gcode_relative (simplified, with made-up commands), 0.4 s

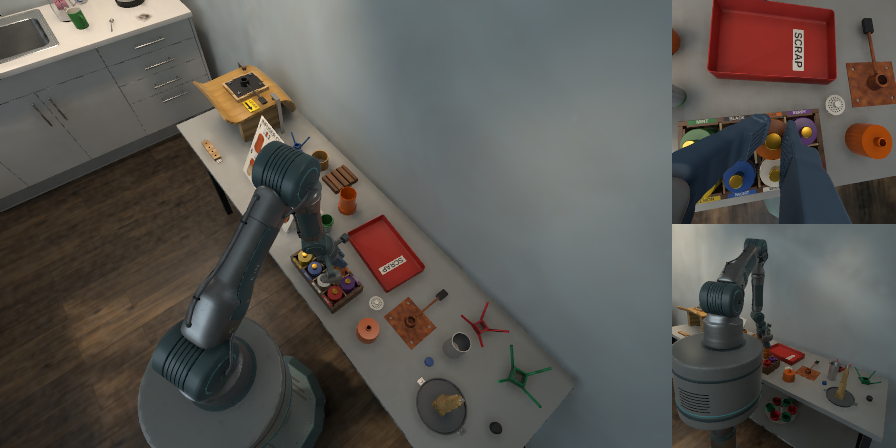R 530 -43 972, 29 -26 -92, -65 -76 1, 19. Base. Camera 67 -293 2090, 45 27 -85, 55 -84 2

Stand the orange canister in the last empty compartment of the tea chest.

G91 G1 X-0.2 Y-0.1 Z-47.0 A0.0 B0.0 C0.0 S0.0
